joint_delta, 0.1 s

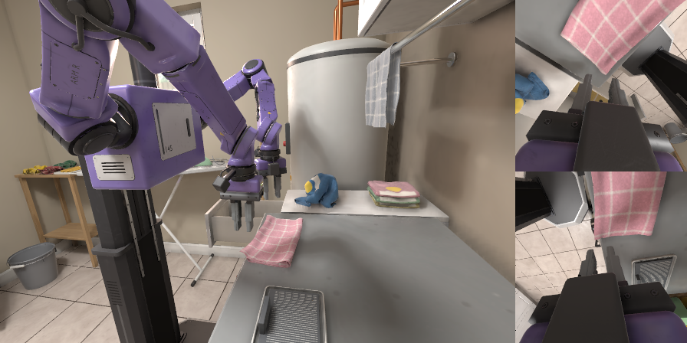R joints 130 30 41 131 -58 -59 6, 347 -125 952, -3 -1 -100, 100 -2 -3, 20. L joints 127 25 42 124 -57 -58 30, 382 103 947, 0 0 -100, -89 -45 0, 31. Torso joints 804. Base. Camera 508 -629 1222, -22 94 -25, 98 21 -6

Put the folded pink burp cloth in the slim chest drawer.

R500501500500500500500500 L507470479477519530603500 B500500500
